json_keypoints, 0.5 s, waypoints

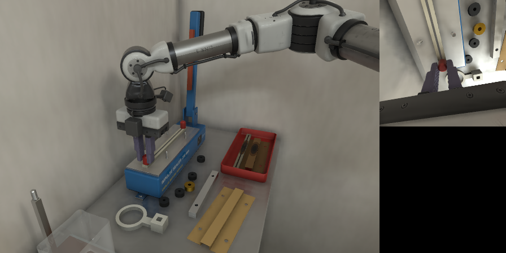R 790 111 98, 0 0 -100, -93 -37 0, 17. Base. Camera 345 405 428, 64 -64 -43, -71 -71 0
{"arm": {"points": [789.7, 110.8, 218.4, 807.3, 117.6, 98.5, 773.1, 103.9, 98.4]}, "base": [0.0, 0.0, 0.000]}

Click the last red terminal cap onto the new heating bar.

{"arm": {"points": [789.0, 110.6, 221.0, 813.4, 120.1, 101.1, 765.3, 100.8, 100.9]}}
